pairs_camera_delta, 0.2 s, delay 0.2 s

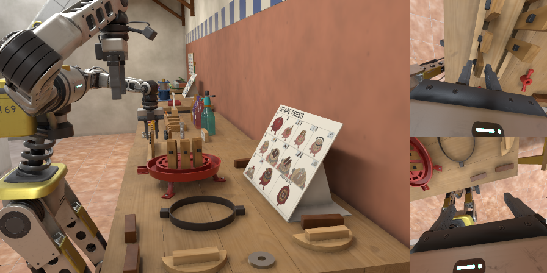R -206 -107 842, 3 98 22, 14 21 -97, 110. L -231 -2 1530, 3 97 22, 99 -6 14, 29. Base. Camera 445, -3 -98 -22

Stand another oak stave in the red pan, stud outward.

R: position x=+0 y=+0 z=+0 | L: position x=+0 y=+3 z=+0 rotation rx=+0.3 ry=+0.0 rz=-0.3 grip=-29 | base forward=+0 left=+0 turn_left=+0.0
